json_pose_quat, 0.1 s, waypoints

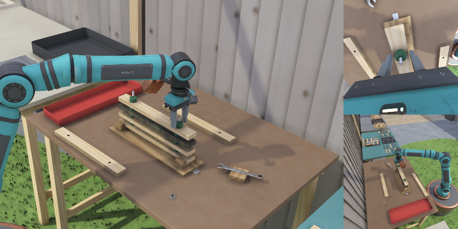R 636 -506 178, 0 0 -100, -98 21 0, 47. Camera -587 -1222 1052, 73 45 -51, 54 -84 3
{"arm": {"position": [0.636, -0.506, 0.178], "rotation": [0.000, 0.627, -0.779, 0.002], "gripper": 0.047}}

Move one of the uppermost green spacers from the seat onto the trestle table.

{"arm": {"position": [0.637, -0.506, 0.175], "rotation": [-0.001, 0.630, -0.776, -0.002]}}
